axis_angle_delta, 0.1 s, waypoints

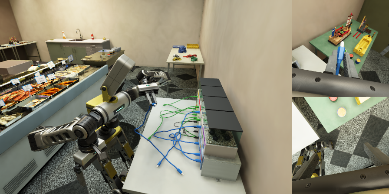R 351 -460 361, 0 0 -100, 0 -100 0, 110. L 406 -72 489, 66 -63 -40, -69 -73 0, 16. Base. Camera 760 -750 911, -45 77 -45, 87 50 -2

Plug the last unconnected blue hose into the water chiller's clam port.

right position: 0.0 0.0 0.0
left position: 0.1 0.0 0.0; rotation: 0.16 0.80 0.57 0.1; gripper: 0.0
base: 0.0 0.0 0.0
